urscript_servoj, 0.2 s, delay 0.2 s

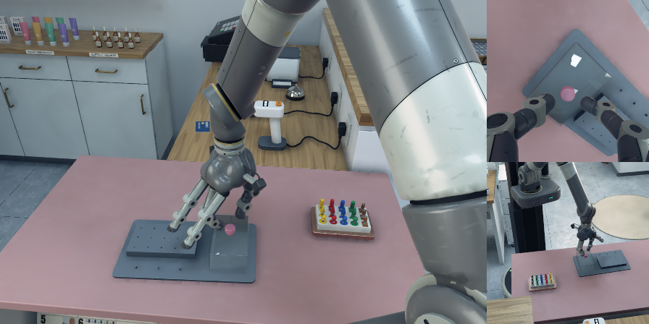R joints -10 39 3 106 -13 41 -109, 582 114 116, 0 0 -100, -39 92 0, 34, tips 0 -29 176, 30 125 156, 0 28 178, -30 124 157. Torso joints 828. Base. Camera -74 253 697, 81 -21 -55, -24 -97 1
servoj([-0.1776, 0.6814, 0.0460, 1.8425, -0.2345, 0.7168, -1.9067])
rq_move(199)
set_thumb([0.000, -0.029, 0.176])
set_index([0.030, 0.125, 0.156])
set_middle([0.000, 0.028, 0.178])
set_ring([-0.030, 0.124, 0.157])
set_torso([0.828])
set_base([0.000, 0.000, 0.0000])

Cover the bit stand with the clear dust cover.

servoj([-0.1767, 0.7220, 0.0468, 1.8398, -0.2288, 0.6728, -1.8898])
rq_move(191)
set_thumb([0.000, -0.032, 0.176])
set_middle([0.000, 0.030, 0.178])
set_ring([-0.030, 0.123, 0.157])
